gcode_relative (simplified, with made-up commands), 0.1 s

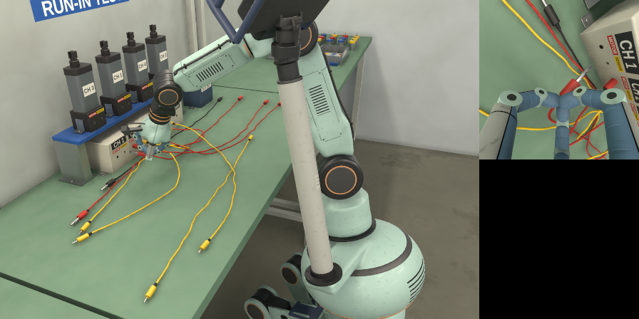R 471 247 67, 43 4 -90, 62 -74 26, 0, tips 0 -6 133, 8 3 127, -4 8 134. Base. Camera -434 888 631, 57 -67 -48, -77 -64 -3

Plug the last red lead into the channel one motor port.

G91 G1 X8.0 Y2.9 Z-7.3 A0.8 B-0.8 C-1.7 S0.0
M100 (thumb) 0.0 -0.9 1.2
M100 (index) 1.4 0.9 1.2
M100 (middle) -1.7 0.9 2.7
